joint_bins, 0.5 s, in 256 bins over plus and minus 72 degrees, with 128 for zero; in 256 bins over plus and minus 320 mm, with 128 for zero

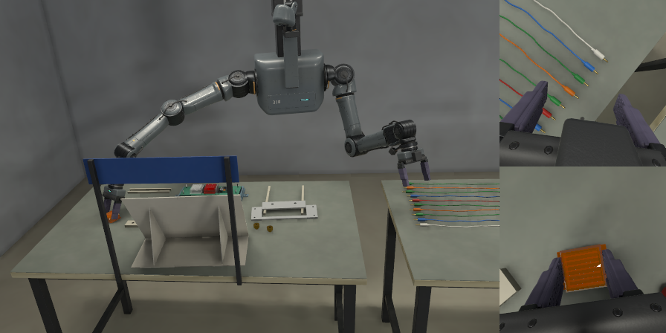R joints 53 71 -88 32 -34 16 -76, 401 -856 21, 34 -27 -90, -63 -78 0, 53. L joints 19 6 20 104 -4 -99 3, 553 435 150, 39 15 -91, 34 -94 0, 94. Torso joints 431. Base. Camera 2117 -220 958, -91 0 -40, 3 100 -7

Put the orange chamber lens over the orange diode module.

142 155 132 176 108 112 114 120 128 128 128 128 128 128 128 255 128 128 128 128
